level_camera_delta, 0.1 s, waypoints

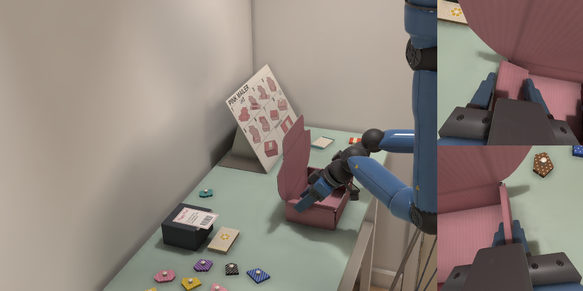R 311 935 1534, -58 77 26, 41 0 91, 14. L 203 892 1349, -59 76 27, 42 0 91, 56. Base. Camera 964, -3 45 89, 100 6 0

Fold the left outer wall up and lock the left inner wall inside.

R500503499501499501496 L497527490499500500461 B500500500
